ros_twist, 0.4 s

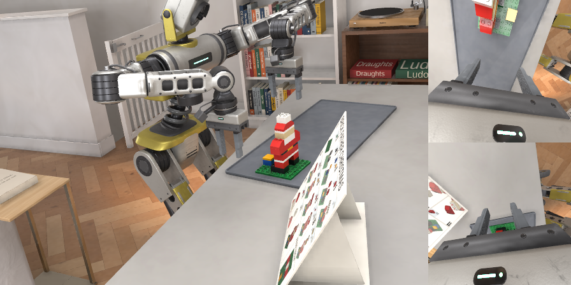R 409 -256 153, 1 0 -100, -100 -3 -1, 46. L 390 73 211, 1 -1 -100, -100 -4 -1, 80. Base. Camera 1234 -1235 717, -62 69 -38, 77 62 -13

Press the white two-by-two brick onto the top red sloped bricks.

right_twist: {linear: {x: 0.000, y: 0.000, z: 0.000}, angular: {x: 0.00, y: 0.00, z: 0.00}}
right_gripper: {position: 0.046}
left_twist: {linear: {x: -0.006, y: 0.013, z: -0.002}, angular: {x: 0.00, y: 0.00, z: 0.00}}
left_gripper: {position: 0.080}
cmd_vel: {linear: {x: 0.000, y: 0.000}, angular: {z: 0.000}}
